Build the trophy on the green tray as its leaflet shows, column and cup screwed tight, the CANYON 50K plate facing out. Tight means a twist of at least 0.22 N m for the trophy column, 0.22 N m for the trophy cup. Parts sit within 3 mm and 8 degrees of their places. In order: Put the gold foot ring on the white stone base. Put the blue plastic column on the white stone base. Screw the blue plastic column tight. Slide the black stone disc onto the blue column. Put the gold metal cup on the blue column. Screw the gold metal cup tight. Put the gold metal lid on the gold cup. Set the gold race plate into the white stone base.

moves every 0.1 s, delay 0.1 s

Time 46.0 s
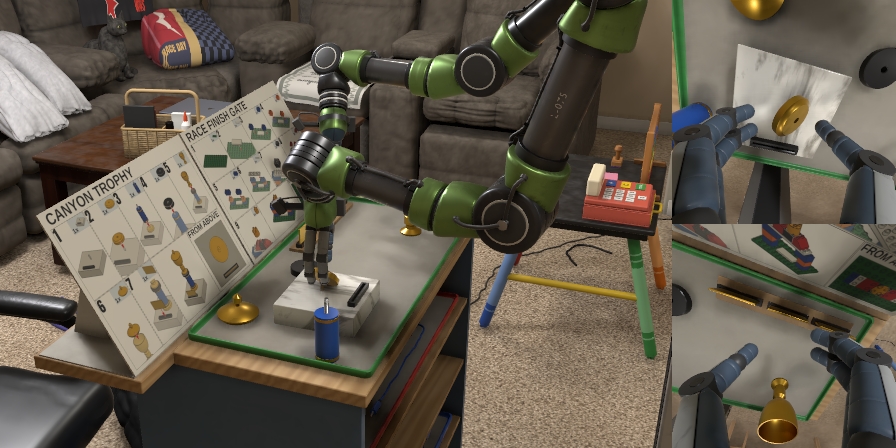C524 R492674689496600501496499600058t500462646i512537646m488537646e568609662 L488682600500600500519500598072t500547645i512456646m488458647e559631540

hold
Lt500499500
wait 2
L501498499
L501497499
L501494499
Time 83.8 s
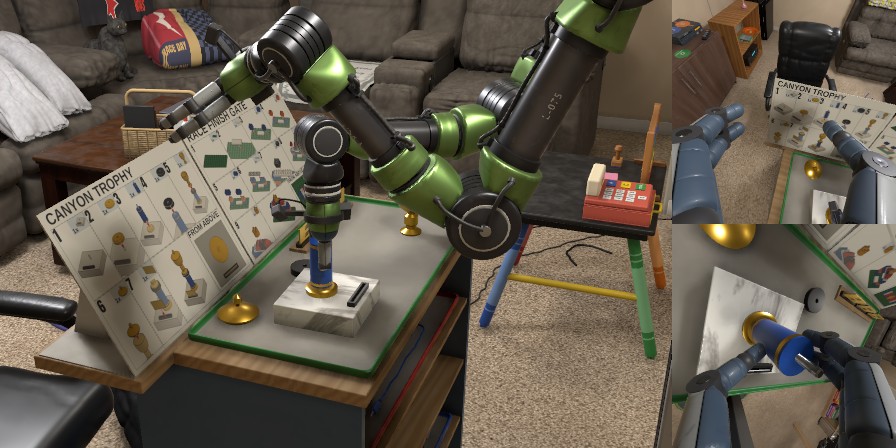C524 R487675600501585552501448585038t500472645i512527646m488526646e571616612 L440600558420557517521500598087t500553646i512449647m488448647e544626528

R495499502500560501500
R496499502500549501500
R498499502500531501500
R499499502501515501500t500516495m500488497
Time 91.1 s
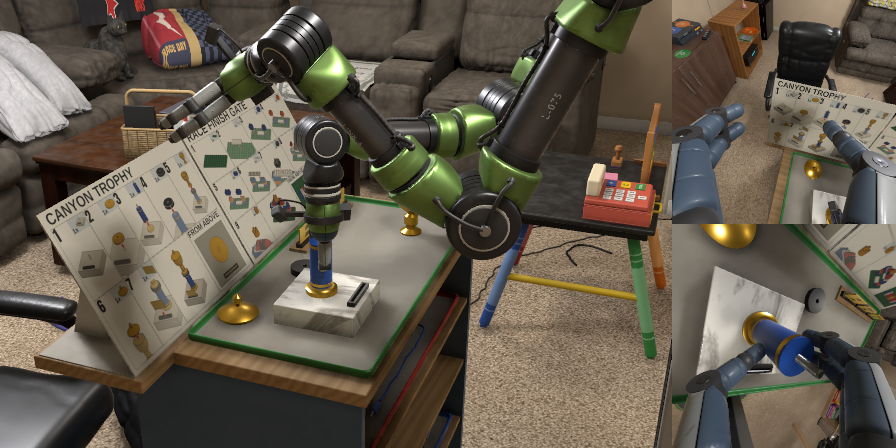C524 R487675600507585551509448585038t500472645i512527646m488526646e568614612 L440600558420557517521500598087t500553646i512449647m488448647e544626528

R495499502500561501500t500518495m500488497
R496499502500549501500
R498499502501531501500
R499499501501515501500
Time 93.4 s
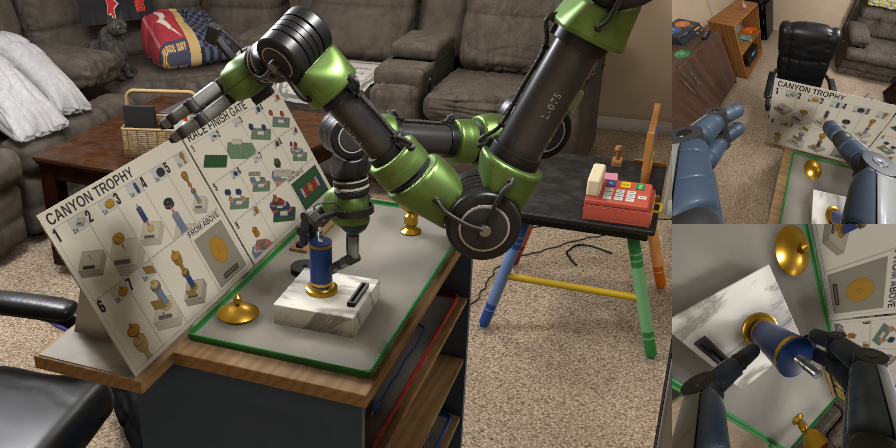C524 R488675601455586525426448543054t500464646i512535647m488535646e584625618 L440600558420557517521500598087t500553646i512449647m488448647e544627528

R502500505500431500500
R501500505500430500500
R500499504500430500500
R499499504501430500500
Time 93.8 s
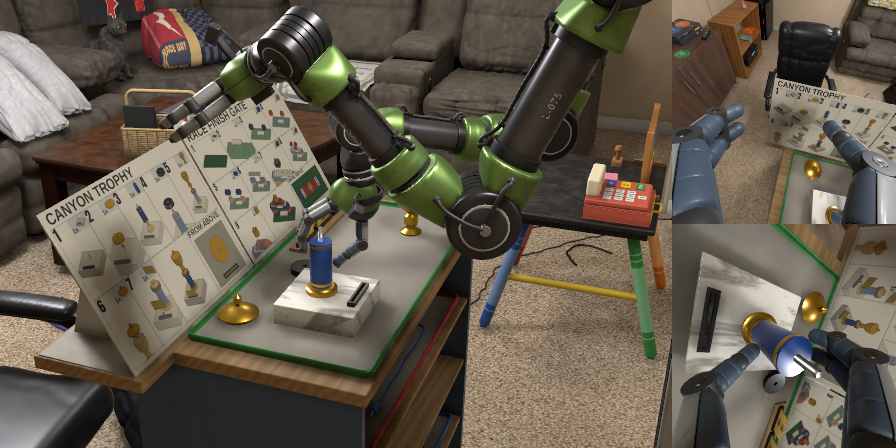C524 R487675601451586484418448475054t500464646i512535647m488535646e585626622 L440600558420557517521500598087t500553646i512449647m488448647e544627528

R498499504501430501500
R497499503500430500500
R497499502500430500500
R497499502500430500500
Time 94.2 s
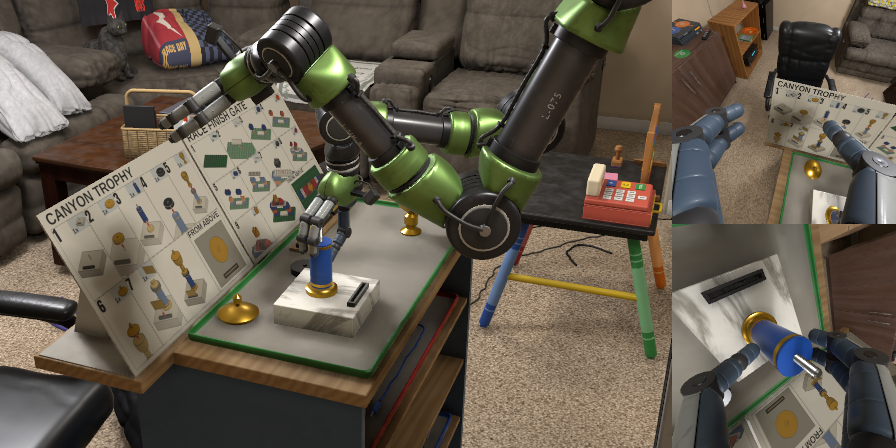C524 R487675602479586453464448422054t500464646i512535647m488535646e577622624 L440600558420557517521500598087t500553646i512449647m488448647e544627528

R497499501500430501500
R497499500500430501500
R497499498500430501500
R498499497500432501500
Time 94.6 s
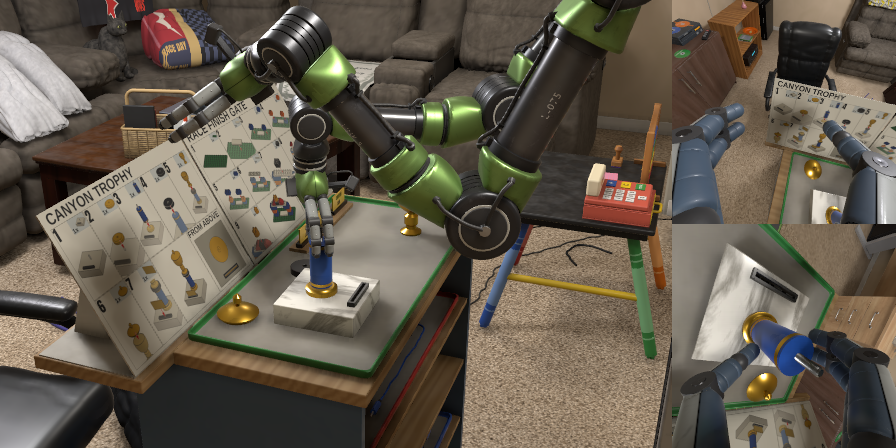C524 R486675602521585452534448422054t500464646i512535647m488535646e565614623 L440600558420557517521500598087t500553646i512449647m488448647e544627528

R499499497500439501500
R500498498500451501500
R500499500500469501500
R501499500500485501500
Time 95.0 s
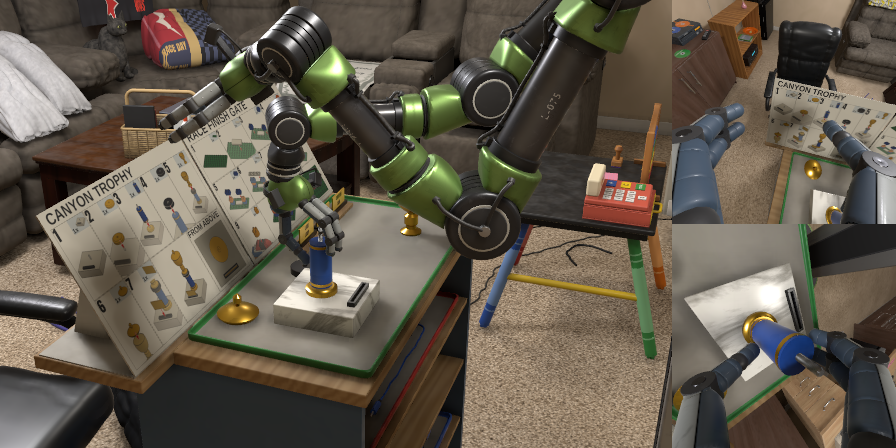C524 R486675601547585477576448461054t500464646i512535647m488535646e558608619 L440600558420557517521500598087t500553646i512449647m488448647e544627528

hold
hold
hold
hold
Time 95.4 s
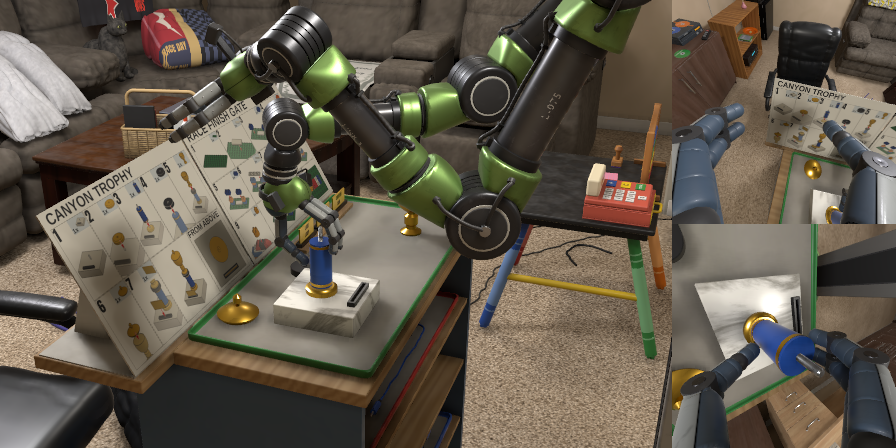C524 R486675601548586481579448467054t500464646i512535647m488535646e558608619 L440600558420557517521500598087t500553646i512449647m488448647e544627528

Rt500505500i500495500m500495500
hold
R502499501500501500500t500505500i500495500m500495500
R502499501500503500500t500506500i500495500m500495500
R502499502500514500500i500495500m500495500
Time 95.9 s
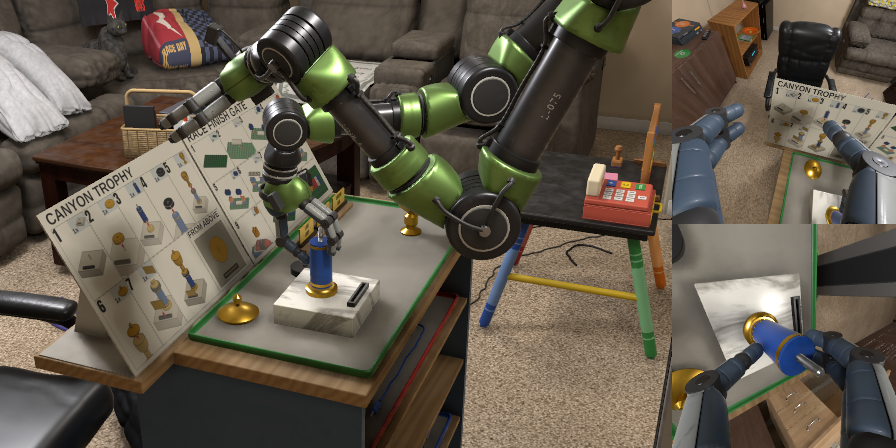C524 R486675601548586480579448466044t500469646i512530647m488530647e558608619 L440600558420557517521500598087t500553646i512449647m488448647e544627528

R503499503500528500500t500507498i500495499m500496499
R504499504500546500500t500518494i500486496m500488497
R505499504500559500500t500527489i500479493m500481494
R506499504500566500500t500524491i500482494m500484495
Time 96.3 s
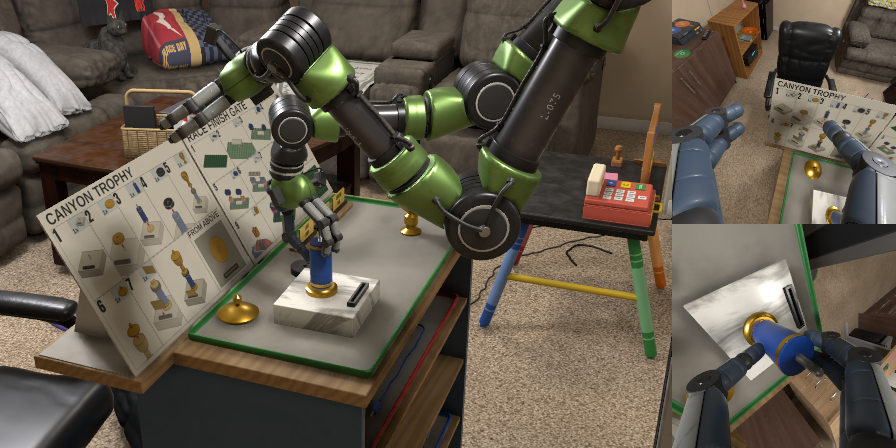C524 R486676601537586464562448440040t500471645i512529646m488527646e561611621 L440600558420557517521500598087t500553646i512449647m488448647e544627528

R507498503500569499500i500481495m500484496
R507498501500569499500t500521493i500482495m500485496
R507498500500570499500i500483496m500486497
R507498499499570499500t500521494i500484496m500487497
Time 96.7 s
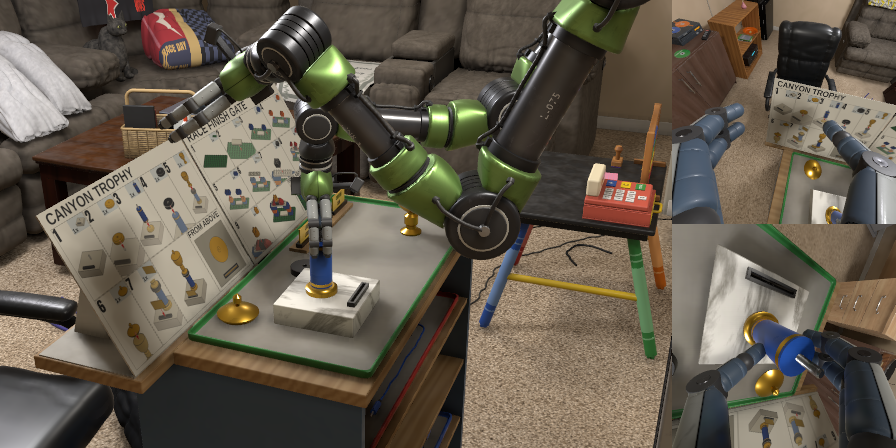C524 R487676602493586449490449415038t500472645i512528646m488526646e575621624 L440600558420557517521500598087t500553646i512449647m488448647e544627528

R507499498499569499500t500520494
R506499496499569499500i500485496m500488496
R505499495499569499500t500519494
R504499494499570500500t500518495i500486496m500489497
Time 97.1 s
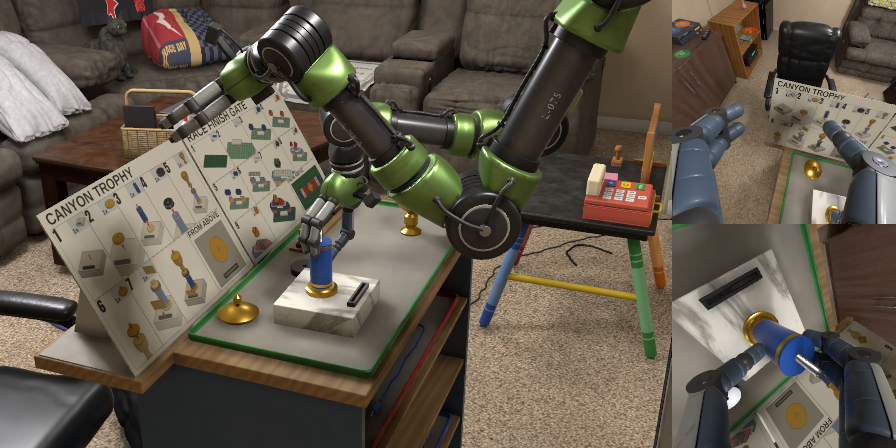C524 R488676602458586471430449450038t500472645i512528646m488526646e584625623 L440600558420557517521500598087t500553646i512449647m488448647e544627528

R503499494499570500500
R501499494499570500500
R500499493499570500500
R499499494499570500500
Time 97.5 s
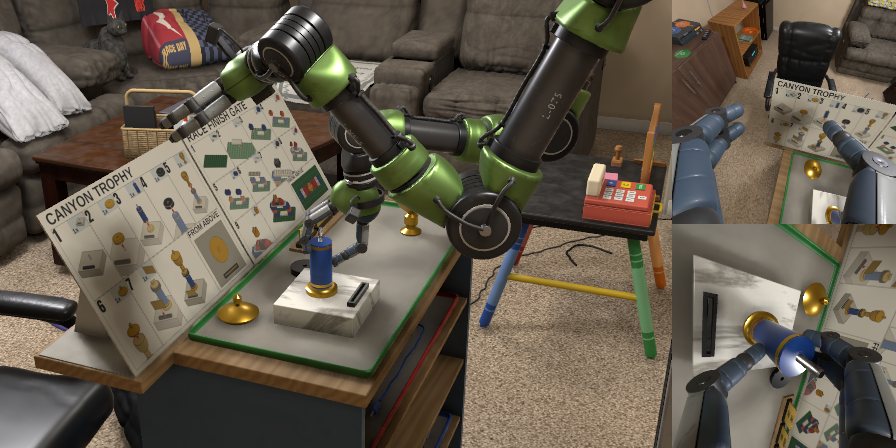C524 R488676601450586512416449519038t500472645i512528646m488526646e585625619 L440600558420557517521500598087t500553646i512449647m488448647e544626528

R497499494499570500500
R496499495500570501500
R495499496500570501500
R495499497500570501500
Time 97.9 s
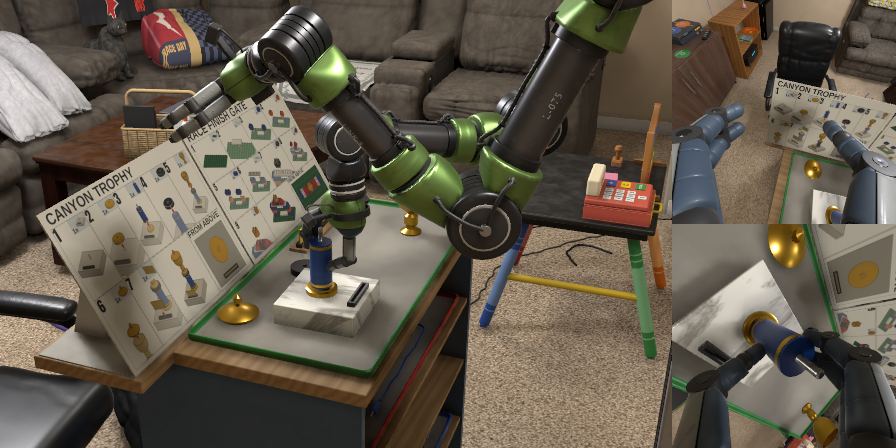C524 R488676600476586546458448574038t500471645i512528646m488526646e576620614 L440600558420557517521500598087t500553646i512449647m488448647e544626528

R494499499499570501500
R494499500500570501500
R494499501500568501500
R495499502501560501500
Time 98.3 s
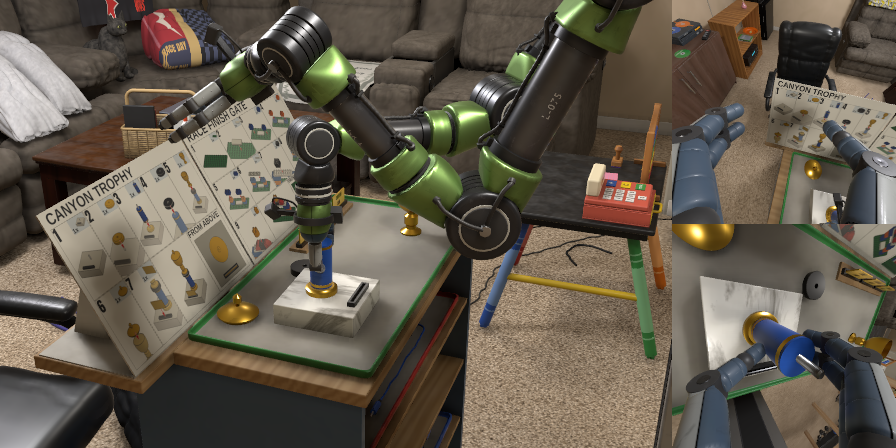C524 R487676600517586549527448581038t500472645i512528646m488526646e565612612 L440600558420557517521500598087t500553646i512449647m488448647e544626528

R496499502501549501500
R498499502501531501500
hold
R500498501500505501500
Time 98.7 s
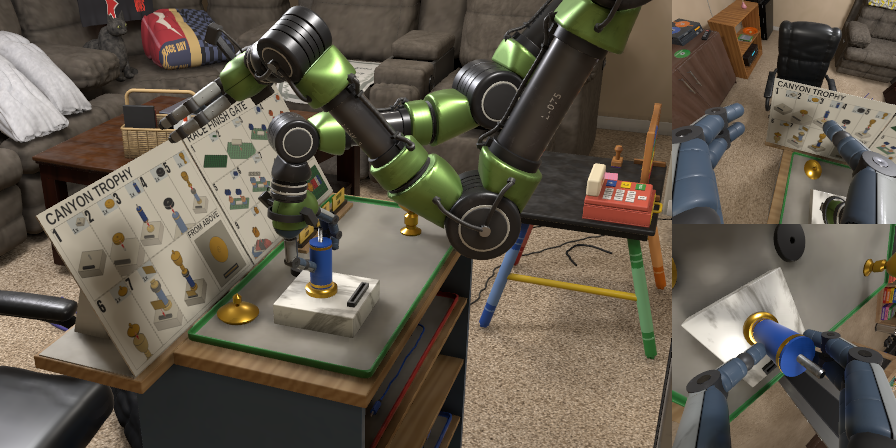C524 R486676600536586537559448561038t500472645i512528646m488526646e560608612 L440600558420557517521500598087t500553646i512449647m488448647e544627528

hold
hold
hold
R500499501501499500500t500509498i500492499m500494499
Rt500499500i500499500m500499500
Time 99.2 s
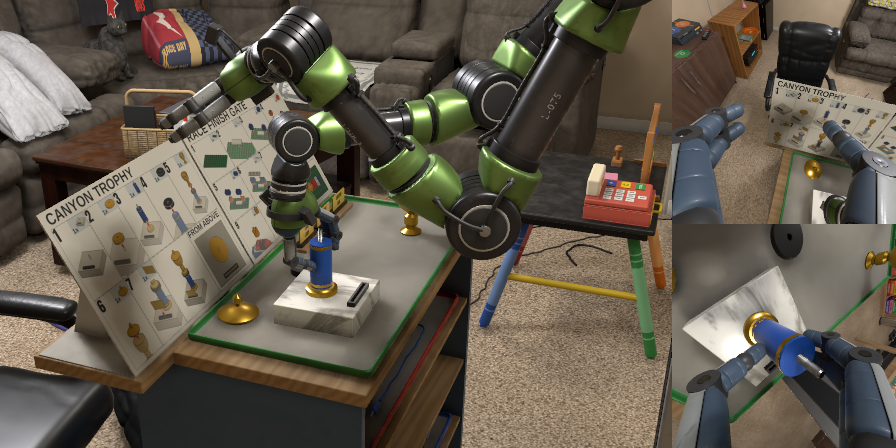C524 R486676600537586536561449561039t500472645i512529646m488527646e560608612 L440600558420557517521500598087t500553646i512449647m488448647e544627528

Rt500498500i500501500m500501500
R501499501500496500500t500497500i500502500m500502500
R502499501500485501500t500497500i500503500m500504500
R503499500500471501500t500495500i500505500m500507500
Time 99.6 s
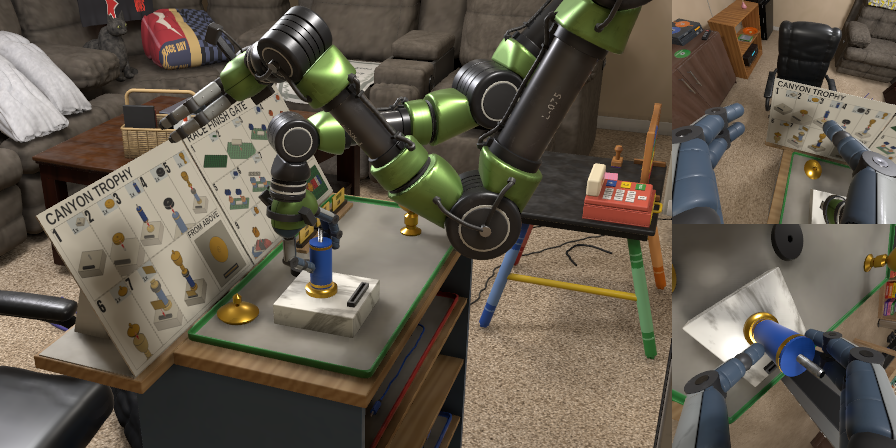C524 R486676600536586537559448562044t500469645i512531647m488529647e560608612 L440600558420557517521500598087t500553646i512449647m488448647e544627528

R505499499500454500500m500507500
R506499499500442500500i500503500m500504500
R507500500500434500500t500498501i500501500
R507500501500431500500
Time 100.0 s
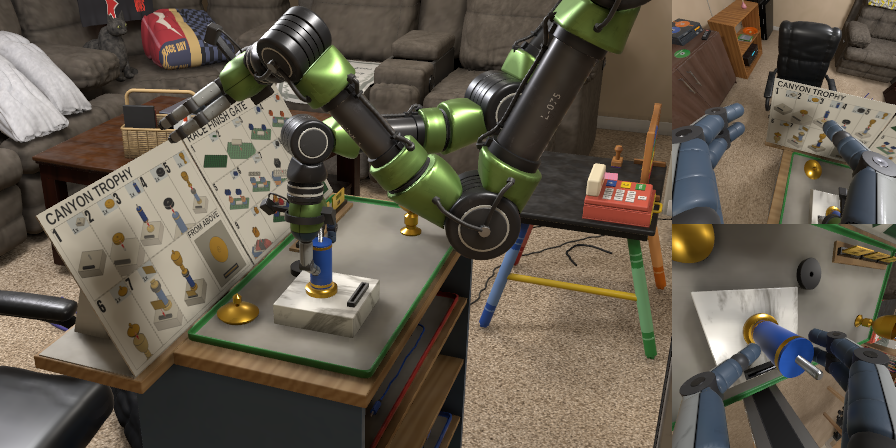C524 R487676600505586551510449585053t500465645i512535647m488535647e568615612 L440600558420557517521500598087t500553646i512449647m488448647e544627528

R506499502500430500500
R506499502500430500500
R505499503500430500500
R504500504500430500500
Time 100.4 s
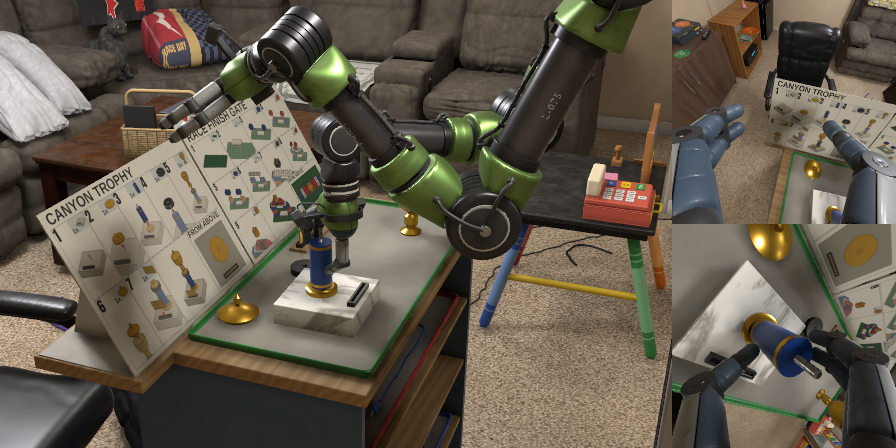C524 R487675600469586542450448570054t500464646i512535647m488535647e577621615 L440600558420557517521500598087t500553646i512449647m488448647e544627528

R503500505500430500500
R503500505500431500500
R502499505500431500500
R501499505500430500500
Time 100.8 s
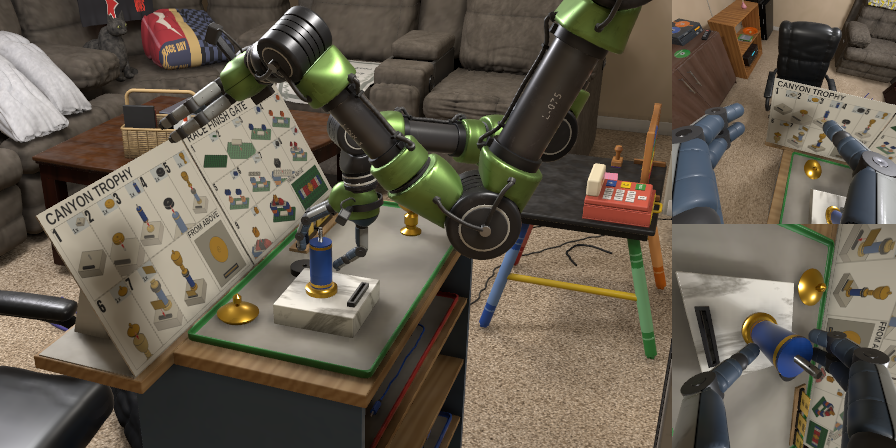C524 R488676601448586500414448501054t500464646i512535647m488535647e586626621 L440600558420557517521500598087t500553646i512449647m488448647e544627528

R500499504500430500500
R499500504500430500500
R498499504500430500500
R497499504500430501500
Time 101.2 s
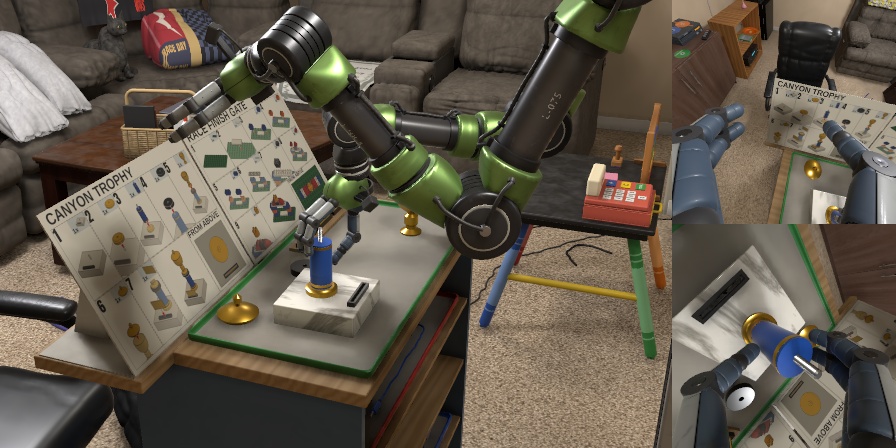C524 R487676601462586465435448444054t500464646i512535647m488535647e584625623 L440600558420557517521500598087t500553646i512449647m488448647e544627528

R497499502500430501500
R497499502501430501500
R497499500501430501500
R497499500501430501500
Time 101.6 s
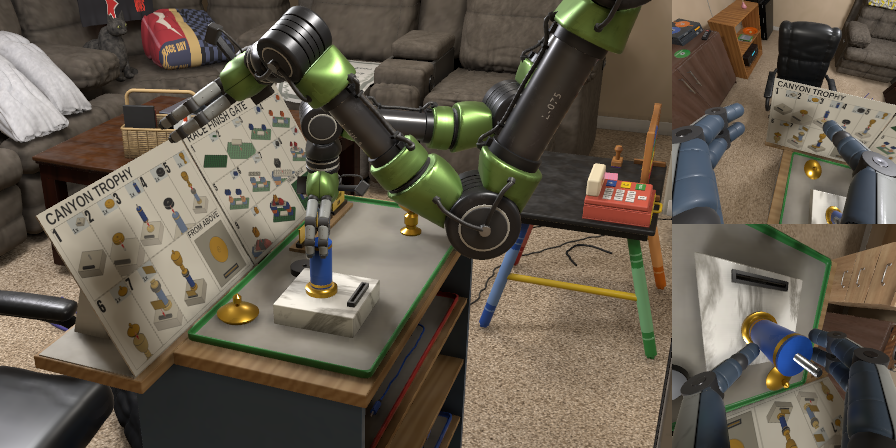C524 R486676602500585448499448415054t500464646i512535647m488535647e574620624 L440600558420557517521500598087t500553646i512449647m488448647e544627528

R498499499500430501500
R498499498500432501500
R499499498500439501500
R499498498500451501500
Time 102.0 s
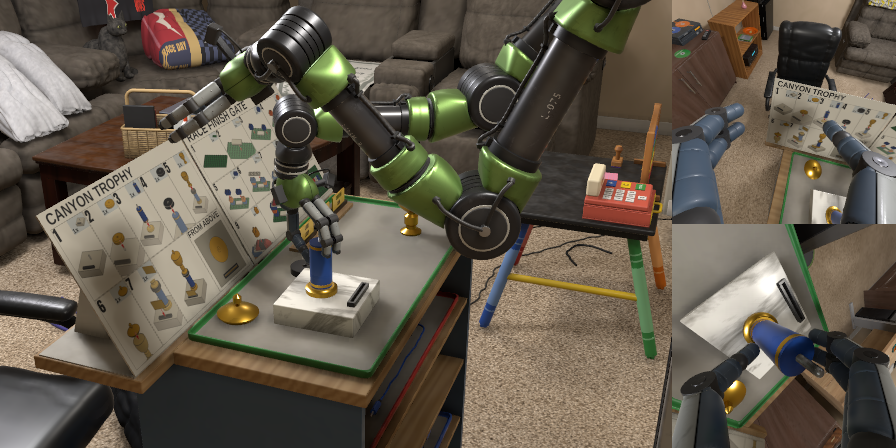C524 R486676601541585468567448447054t500464646i512535647m488535647e561610621 L440600558420557517521500598087t500553646i512449647m488448647e544627528

R500499499500469501500
R501499499500485501500
hold
R502499501
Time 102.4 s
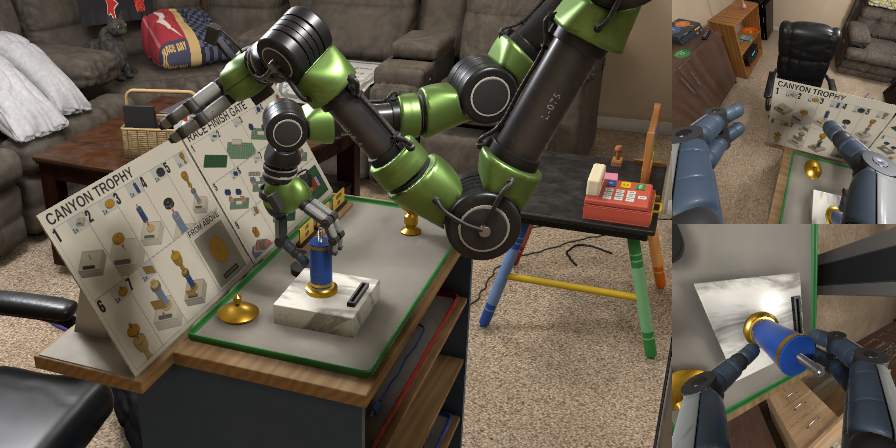C524 R486676601548586480579448467054t500464646i512535647m488535647e558608619 L440600558420557517521500598087t500553646i512449647m488448647e544627528

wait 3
Rt500505500i500496500m500496500
Ri500495500m500495500
R502499501500501500500t500506500i500495500m500495500
R502499501500503500500t500506500i500495500m500495500
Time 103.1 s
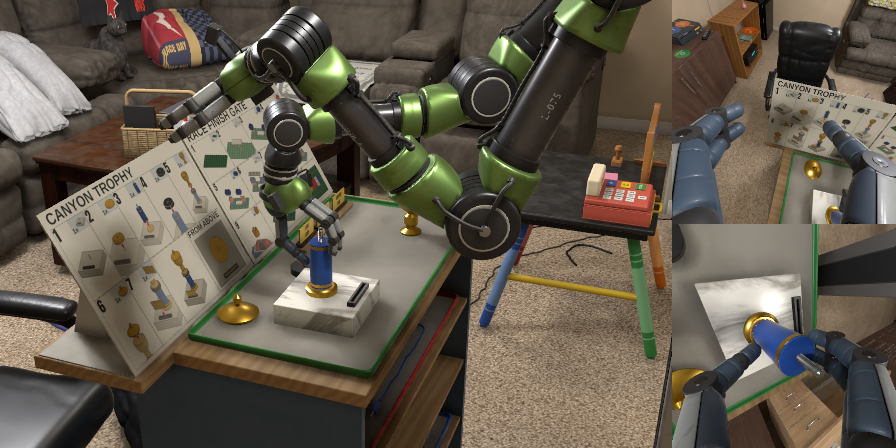C524 R486676601548586480579449467049t500467646i512533647m488533647e558608619 L440600558420557517521500598087t500553646i512449647m488448647e544627528

R502499502500514500500i500495500m500495500
R503499503500527500500t500506498i500496499m500496499
R504499503500544500500t500517494i500487497m500489497
R505499504500557500500t500527490i500480494m500482495
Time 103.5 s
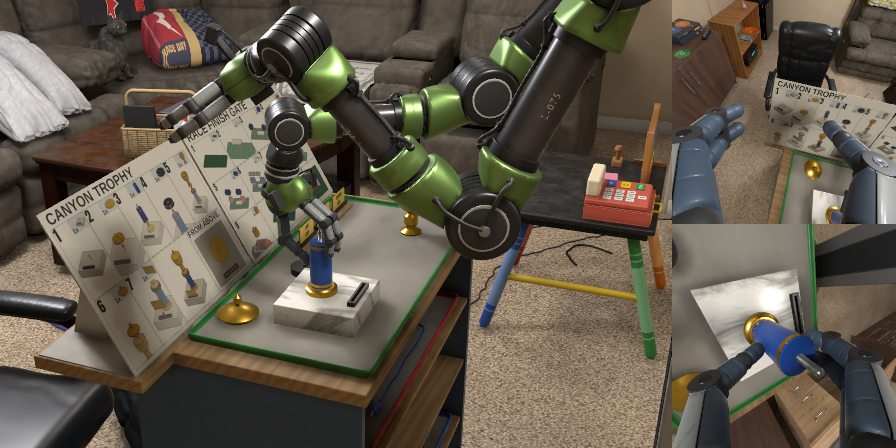C524 R486676601543586471571449452042t500470646i512529647m488528647e561611621 L440600558420557517521500598087t500553646i512449647m488448647e544627528

R506499504500565499500t500524491i500482494m500484495
R507499503500568499500t500523492i500482495
R507498501500568499500t500521493i500483495m500486496
R507498500500568499500t500520494i500484496
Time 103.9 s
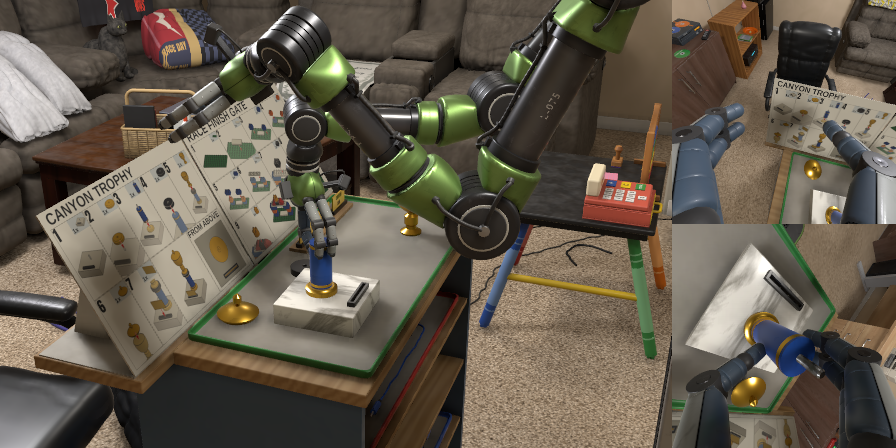C524 R486676602511586450518449416038t500472645i512528646m488526646e572619624 L440600558420557517521500598087t500553646i512449647m488448647e544627528

R507498499499567499500m500487497
R506499498499567499500i500485496
R506499497499568500500t500519494m500488497
R505499496499568500500
